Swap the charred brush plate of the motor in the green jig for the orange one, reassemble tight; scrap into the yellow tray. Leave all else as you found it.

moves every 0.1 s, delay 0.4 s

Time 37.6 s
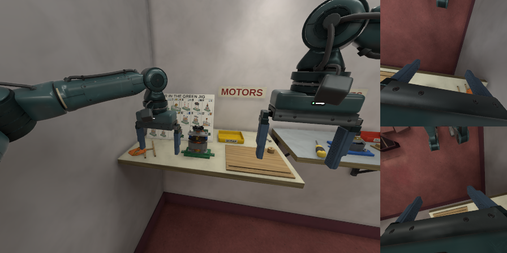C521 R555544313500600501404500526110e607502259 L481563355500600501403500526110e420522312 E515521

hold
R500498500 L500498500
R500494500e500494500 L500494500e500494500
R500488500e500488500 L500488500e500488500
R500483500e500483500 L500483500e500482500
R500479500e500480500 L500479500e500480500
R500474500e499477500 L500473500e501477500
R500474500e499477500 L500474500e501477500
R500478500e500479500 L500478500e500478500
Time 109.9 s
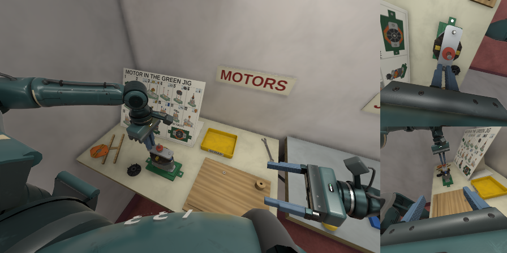C544 R554594294414531540542500591092e635561206 L469612336500600500471500404009e399542311 E524544

L500500500500500500510
L500500500500500500508
hold
hold
L500500500500505500500
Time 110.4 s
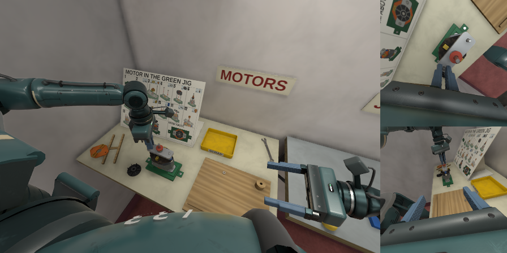C544 R554594294414531540542500591092e635561206 L469612336500600500501500400009e399542311 E524544

L500500500500525500500e502496500
L500500500500546500500
L500499500500556500500
L500500500500558500500
L500500500499558499500
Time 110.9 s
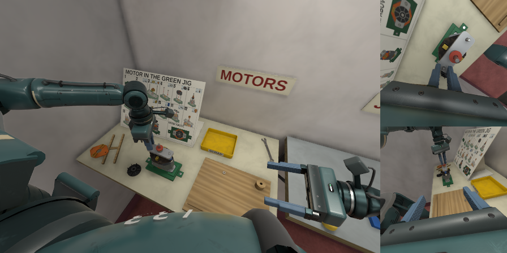C544 R554594294414531540542500591092e635561206 L469612336500600500494500400017e399542311 E524544

L500500500499559499500e502497500
L500500500500558499500
L500500500500559500500
L499500500500558500500
L500500501500558499500
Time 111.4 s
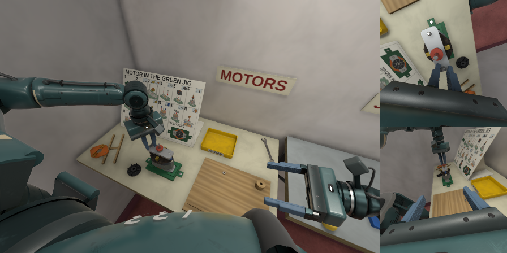C544 R555594294414531540542500591092e635561206 L469612336500600499411500455017e400542312 E524544

L500500500500559499500e501498500
L500500500500559500500
L500500500500558500500
L500501500500558499500
L500500500500558499500e500498499
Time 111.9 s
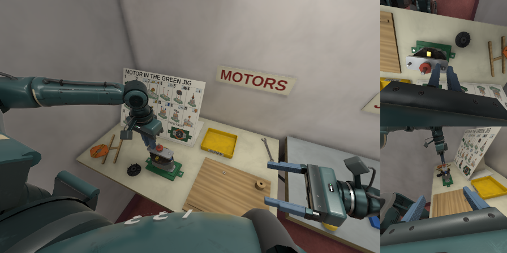C544 R554594294414531540542500591092e635561206 L469611337500600500419500558017e400542312 E524544

L500500500500559500500
L500499500500559500500
L500500500500558499500
L500500500500558499500e500498499
L500500500500558500500
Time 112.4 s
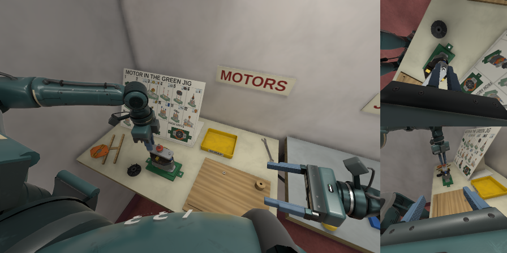C544 R555594294414531540542500591092e635561206 L469612336500600500514500599017e400541312 E524544

L500500500500558500500
L500500500500559499500
L500500500500558499500e500498499
L500500500500554500483
L501500500500535500500
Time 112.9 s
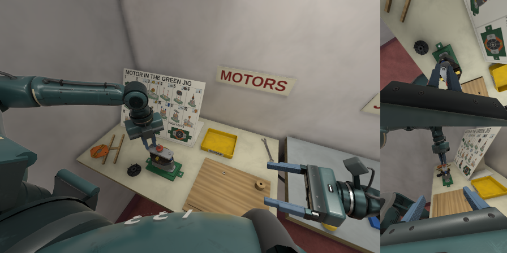C544 R554594294414531540542500591092e635561206 L469612336500600500594500533017e400541312 E524544

L500500500
hold
L500500500500496500500
L500500500500476500500
L500500500500454500500
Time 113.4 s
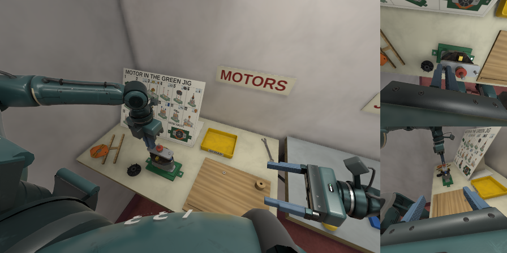C544 R554594294414531540542500591092e635561206 L469612337500600500587500451010e400540312 E524544

L500500500500443500500e501500500
L500500500500442500500
L500500500500442501500
L500500500500442501500
L500500500500442501500e502497501
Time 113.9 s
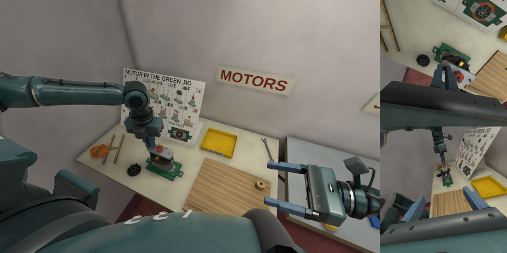C544 R555594294414531540542500591092e635561206 L469612337500600500600500494009e400541312 E524544

L500500500500441501500
L500500500500441501500
L500500500500442500500
L500500500500442500500
L500500500500442501500e501499501
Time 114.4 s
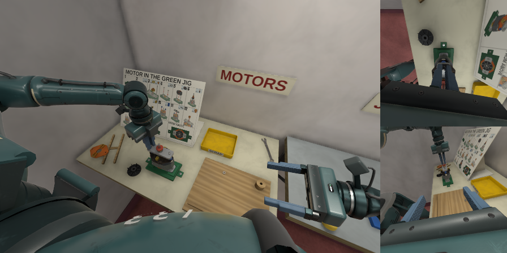C544 R554594294414531540542500591092e635561206 L469611337500600501551500586009e400541312 E524544

L500500500500441501500
L500500500500442501500
L500500500500442500500
L500500500500441500500e501498499
L500500500500441501500
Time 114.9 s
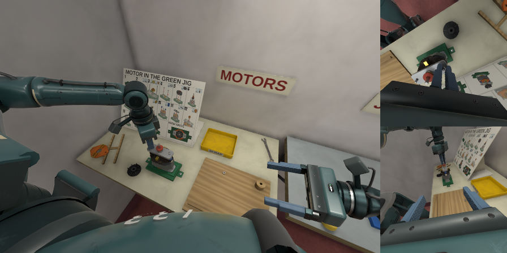C544 R555594294414531540542500591092e635562206 L469612336500600500448500585009e400541312 E524544

L500500500500441501500
L500500500500442501500
L500500500500442501500
L500500500500441501500e501499500
L500500500500441501500
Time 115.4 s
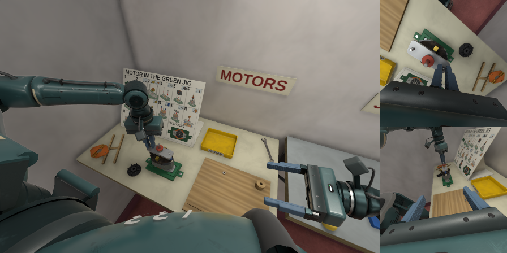C544 R554594294414531540542500591092e635561206 L469611336500600499400500493009e400541312 E524544

L500500500500442501500
L500500500500446501500
L500500500500465500500
L500500500500487500500
hold
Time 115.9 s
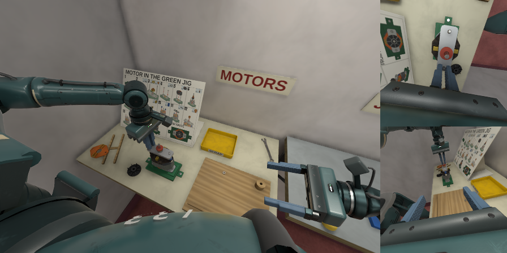C544 R554594294414531540542500591092e635561206 L469611336500600500460500408009e400542312 E524544

hold
L500500500500500500510
L500500500500500500508
hold
hold
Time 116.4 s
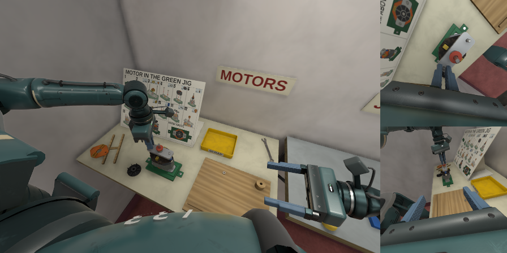C544 R555594294414531540542500591092e635561206 L469611336501600500501500400009e399542311 E524544

L500500500500504500500
L500500500500525500500e501498500
L500500500500546500500
L500500500500556499500
L500500500500559499500e500498499
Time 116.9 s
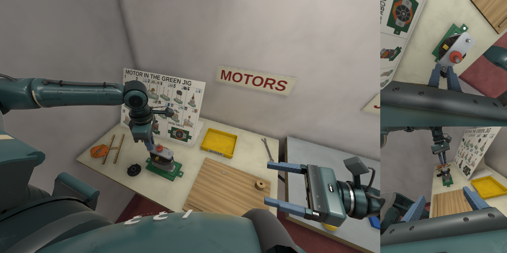C544 R554594294414531540542500591092e635561206 L469611336501600500500500400017e399542311 E524544

L500500500500558500500
L500500500500559500500
L500500500500558500500
L499500500500558499500e501497499
L500500500500558499500
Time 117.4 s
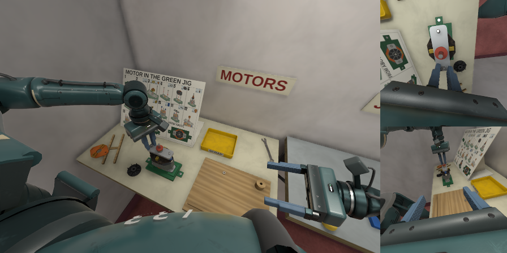C544 R555594294414531540542500591092e635561206 L470611336500600500422500437017e399542311 E524544

L500500501500558500500
L500500500500558500500
L500500500500558500500
L500500500500559500500e500498500
L500500500500558500500
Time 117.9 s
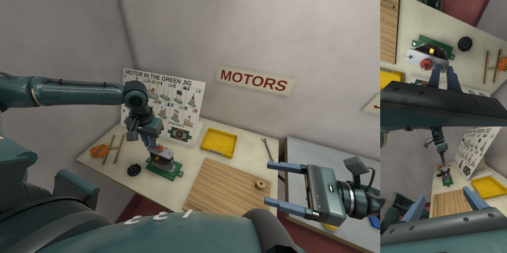C544 R554594294414531540542500591092e635561206 L469611336500600500408500540017e400541312 E524544

L500500500500558499500
L500500500499559500500
L500500500500559500500e501497500
L500500500500558499500
L500500500500558499500
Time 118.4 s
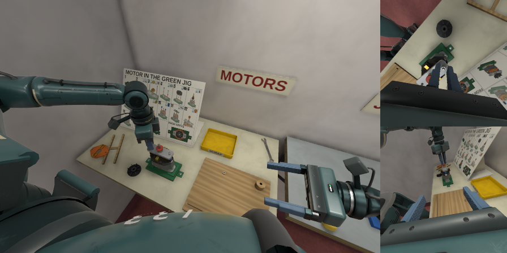C544 R554594294414531540542500591092e635561206 L469612337500600501492499600017e400541312 E524544

L500500500500558500500
L500500500500558500500
L500500500500559499500e500496499
L500500500500559499500
L500500500500554499483
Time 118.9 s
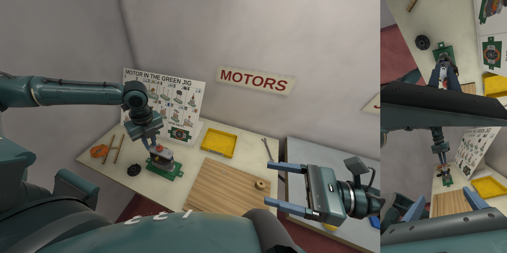C544 R554594294414531540542500591092e635561206 L469611336500600500585500553017e400541312 E524544

L500500500500534500500
L500500501500513500500
hold
L500500500500496500500
L500500500500475500500
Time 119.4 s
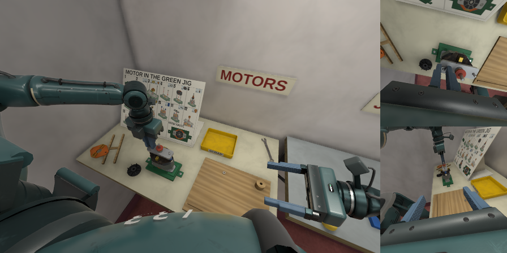C544 R555594294414531540542500591092e635561206 L469611336501600500589500455010e400540312 E524544

L500499500500453500500
L500499501500444501500
L500499501500442501500e502497501
L500499500500442501500
L500499500501442501500
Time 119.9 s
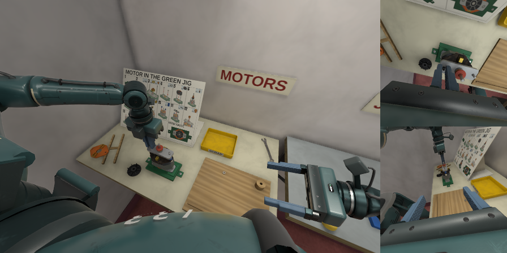C544 R554594294414531540542500591092e635561206 L469611336501600500596499474009e399541311 E524544

L500499500500442501500
L500499500500442501500
L500499500500441501500e501499501
L500499500500442501500
L500499500500442501500
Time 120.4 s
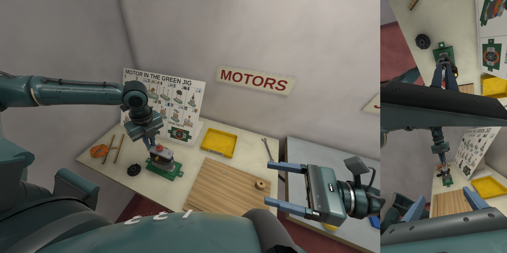C544 R554594294414531540542500591092e635561206 L469611336500600501576499565009e400540312 E524544

L499499500500441501500
L500499500500441500500e500499499
L500499500500442500500
L500498500500442501500
L500498500500441501500
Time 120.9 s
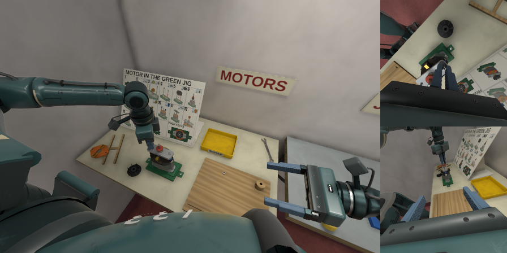C544 R555594294414531540542500591092e635561206 L470612336500600500478500598009e400542312 E524544

L500498500500441500500e500498499
L500498500500442500500
L500498500500442501500
L500498500500441501500
L500498500500441501500e500499499
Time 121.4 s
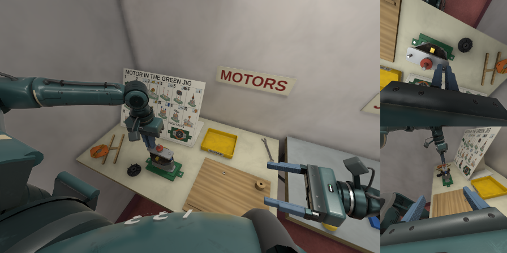C544 R554594294414531540542500591092e635561206 L469612336500600500401500514009e400542312 E524544

L500498500500442501500
L500499500500442501500
L500501499500445500500
L500500500500466500500
L500500500500488500500
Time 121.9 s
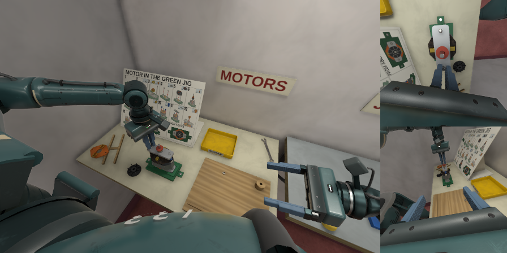C544 R554594294414531540542500591092e635561206 L469611337500600499442500419009e400542312 E524544

hold
hold
L500491500500507500500
Re500500501 L499483500500516500500e498493498
L495483501500532500500e497493496
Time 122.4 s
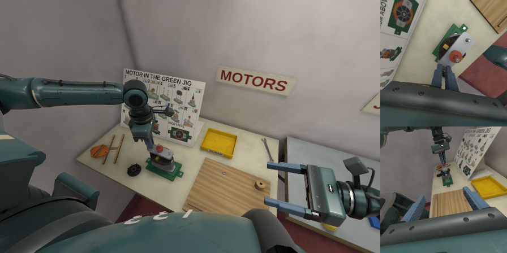C544 R554594294414531540542500591092e635561206 L469611337501600500501500400009e399542311 E524544

L490489502500547500500e494498493
L483502504500553499500e490502488
L477515506500555499500
L474522507500556500500
L473524507500557500500
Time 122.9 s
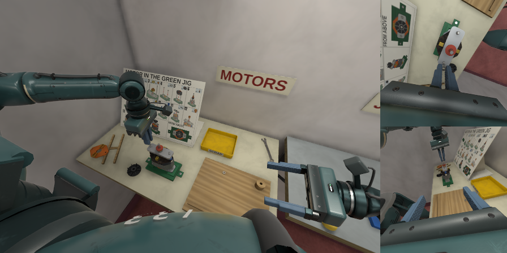C544 R554594294414531540542500591092e635561206 L469605337500600500475500403009e398540310 E524544

L474524507500556500500
L474524507500556499500
L474524507500557499500
L474523507501556500500
L475523507501556500500
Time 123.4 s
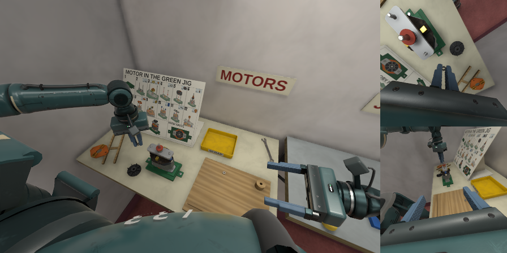C544 R555594294414531540542500591092e635561206 L455614340500600499402500481009e392543303 E524544

L475524507500557500500
L478526506500557500500
L482527504500554499500
L489524503500547499500
L495521502501537500500
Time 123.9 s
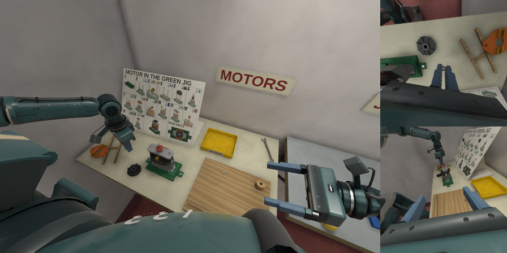C544 R554594294414531540542500591092e635561206 L441627344500600500435500576009e389545297 E524544

L499517500501522500500e504500508
L500512499
L500506501500501500500
hold
hold
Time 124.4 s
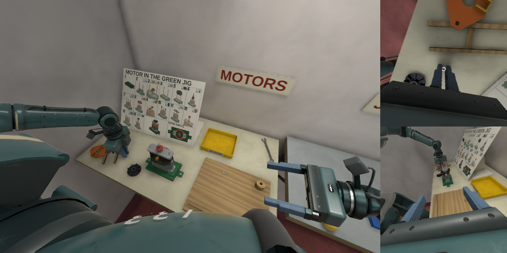C544 R554594294414531540542500591092e635561206 L434640346500600500514500599009e389547298 E524544

hold
L500502500
L500500500500500500510
hold
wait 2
L500498500500499500500
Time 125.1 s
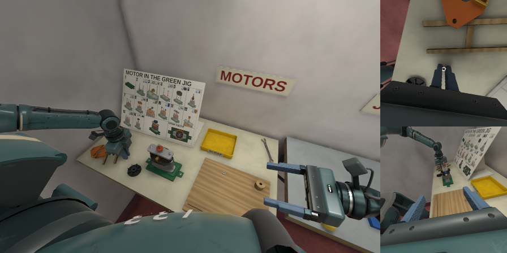C544 R554594294414531540542500591092e635561206 L434643346500600500517500599009e390547300 E524544

L500490500500496500500
L503479499500492500540
L512468496500485500540
L522461493500477500540
L531460491500474500540
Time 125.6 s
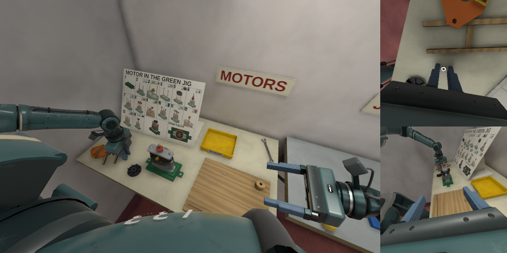C544 R554594294414531540542500591092e635561206 L434642346500600500517500599019e390547300 E524544

L536463490500473500540
L538464489499473501540
L537465489499474501540
Re501500500 L538465489500474500540e514491520
L538466488500473500532
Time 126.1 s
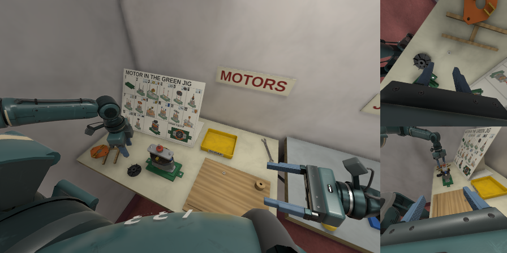C544 R555594294414531540542500591092e635561206 L443625343500600501485499599051e388545297 E524544

L540469488500473500500
L540478488499475500500
L532494491500478500500
L522509494500480500500
L511522496500481499500
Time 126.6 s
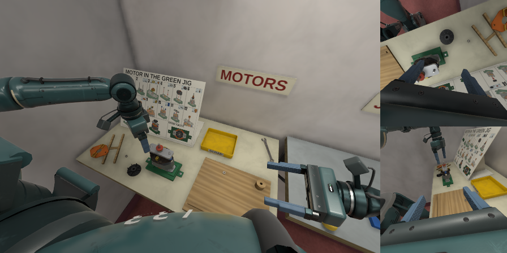C544 R555594294414531540542500591092e636561206 L464605337499600501439499579096e395540307 E524544

L504530499500484499500
L500528500500491500500e503506503
L499522500500497500500e502504502
L500512500e501502501
L500505500500500500460
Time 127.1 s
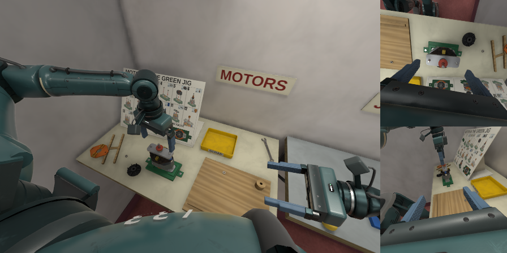C544 R554594294414531540542500591092e635561206 L478604332499600500412499548110e405539317 E524544

L500502500500500500460
L500501500500500500460
L500500500500500500490
L500500500500500500490
L500500500500500500490
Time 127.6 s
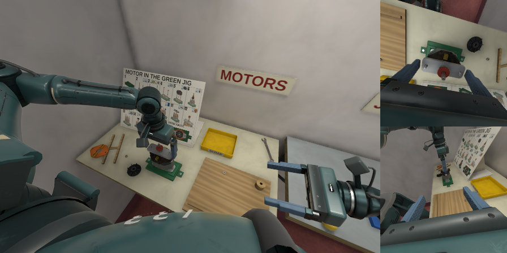C544 R555594294414531540542500591092e636561206 L479614332499600500409499541105e407541318 E524544

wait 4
L500491500
L500481500
L500473500
L501470500
L506471497
L513476494
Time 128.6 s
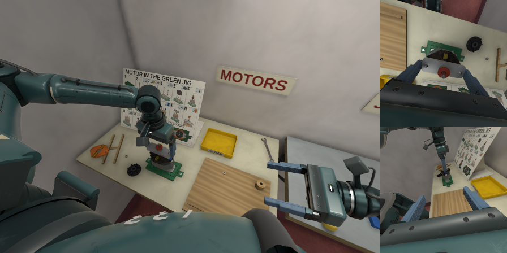C544 R554594294414531540542500591092e636561206 L478611332499600500409499541099e407541318 E524544

L525490489500501500500
L536505484e532493522
L541515482
L540519482
L534521484
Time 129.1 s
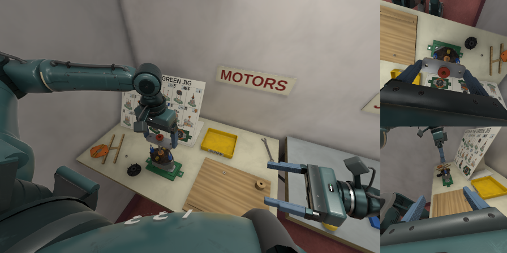C544 R555594294414531540542500591092e636561206 L483597331499600500409499541099e407537318 E524544

L529521487
L524521489
L522522490
L521522491e526508507
L521522491
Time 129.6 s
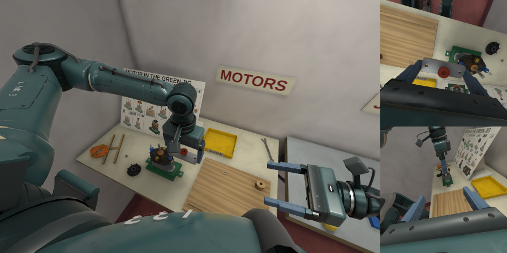C544 R554594294414531540542500591092e635561206 L503607321499600500409499541099e428537330 E524544

L521521491
L520522490
L519521491
L519522491
L516522493
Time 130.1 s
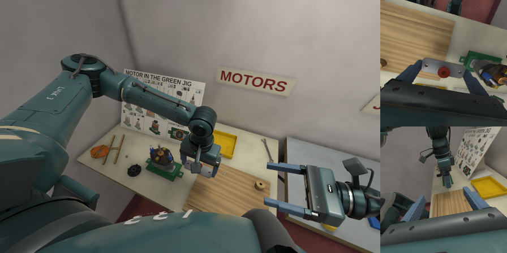C544 R554595294414531540542500591092e635561206 L515620316500600500409500541099e443543335 E524544

L511521495
L506521497
L503520498e507508499
L501516499e505507499
L501512500e503506499
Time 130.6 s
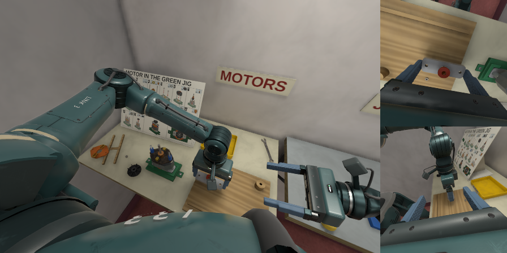C544 R554594294414531540542500591092e635561206 L525632311500600500409500541099e456551335 E524544

hold
L500502500
hold
hold
L500501500
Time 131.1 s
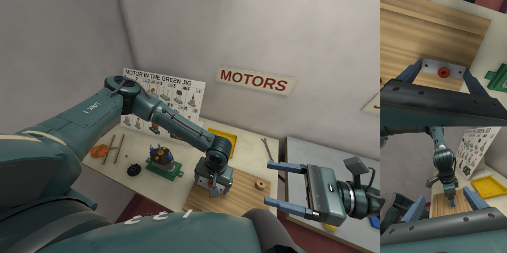C544 R555594294414531540542500591092e636561206 L526640311500600500409500541099e460556334 E524544

L500500500500501500511
hold
L500500500500500500500
hold
L500498500
L500489500
L498478501500500500460
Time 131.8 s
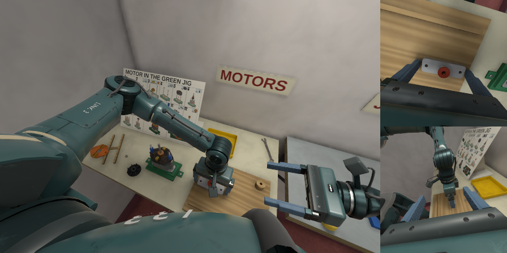C544 R554594294414531540542500591092e635561206 L526640311500600500409500542110e460556334 E524544

L490466504500500500460
L482459509500500500460
L473458513500500500460
Re500500500 L468461515500500500460e459474497
L465463516500500500460e456475493
L464464516500500501460
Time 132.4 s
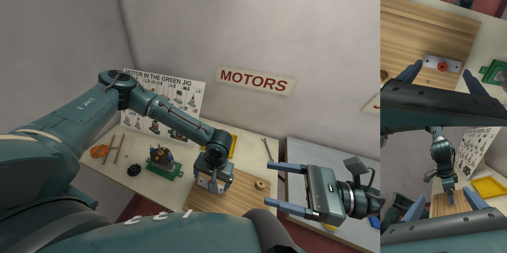C544 R554594294414531540542500591092e635561206 L525633311500600500409500542100e457551335 E524544

L462467517499499501463
L460473518
L461482518
L466494515
L478511510
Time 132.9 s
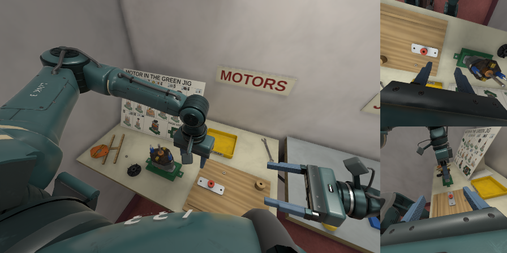C544 R555594294414531540542500591092e635561206 L507609320500600500409500542051e434538332 E524544

L489525505
L496529502
L499526501e502506502
L500523500
L501519500
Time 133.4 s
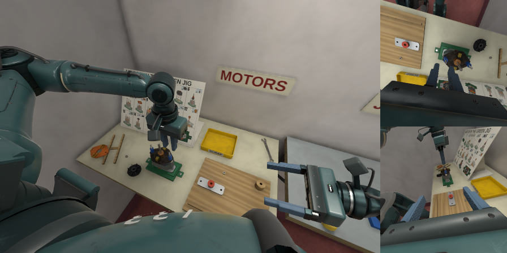C544 R555594294414531540542500591092e636561206 L489603328500600499409500541023e414538323 E524544

L500512500
L500505500
L500501500
hold
L500500500500500500477
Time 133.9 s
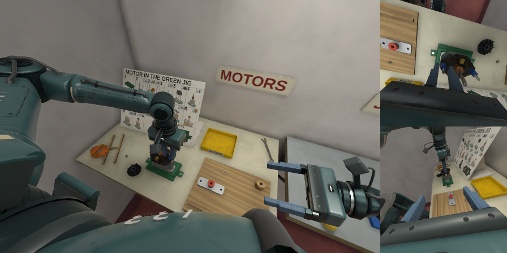C544 R554594294414531540542500591092e635561206 L488616328499600499409500541023e415542324 E524544

hold
hold
hold
hold
hold
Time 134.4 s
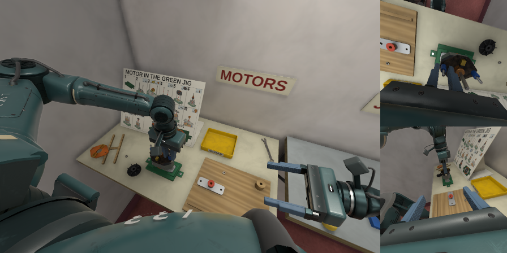C544 R555594294414531540542500591092e636561206 L488618328499600499409500541016e415542324 E524544

L500491500
L500482500
L500475500
L500473499
L503475497
L507483492
